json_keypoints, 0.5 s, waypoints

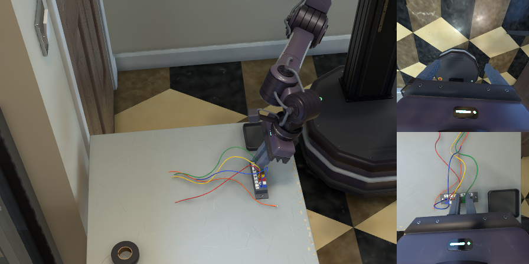R 603 -550 814, 0 -42 -91, -100 -1 0, 12. L 373 -40 729, 0 0 -100, 0 -100 0, 110. Camera 1498 -744 2027, -64 4 -77, 9 100 -3
{"right": {"points": [602.2, -500.0, 923.6, 618.6, -549.6, 814.4, 586.6, -550.1, 814.4]}, "left": {"points": [373.4, -40.8, 848.5, 373.2, -105.5, 728.4, 373.1, 24.5, 728.7]}}

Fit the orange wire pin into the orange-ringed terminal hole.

{"right": {"points": [652.2, -479.2, 981.4, 679.4, -530.1, 874.9, 648.1, -536.4, 874.8]}, "left": {"points": [373.7, -40.3, 848.4, 373.5, -105.1, 728.3, 373.4, 24.9, 728.6]}}
